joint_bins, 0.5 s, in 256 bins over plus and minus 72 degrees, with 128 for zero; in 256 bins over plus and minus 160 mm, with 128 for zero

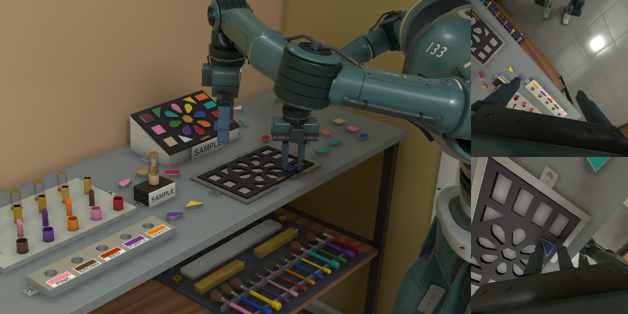R joints 20 76 -47 112 -113 71 117, 336 -383 862, 1 0 -100, -99 -13 -1, 25. L joints 102 14 -92 82 -78 92 -112, 481 17 1125, 0 0 -100, 0 100 0, 110. Torso joints 478. Base. Camera 400 1348 1672, 4 -91 -42, -100 -6 3

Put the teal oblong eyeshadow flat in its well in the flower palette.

127 137 129 132 134 126 117 108 128 128 128 128 128 128 128 255 128 128 128 128
